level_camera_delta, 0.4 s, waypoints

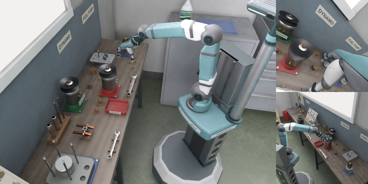R -67 762 1121, -2 100 1, -86 -3 51, 85, tips 15 -2 124, 21 96 126, 4 99 125. Base. Camera 986, 1 68 73, 100 -1 0

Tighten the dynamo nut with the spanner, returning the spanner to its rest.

R518541497509502514461t500523500i500481500m500481500 B500500500
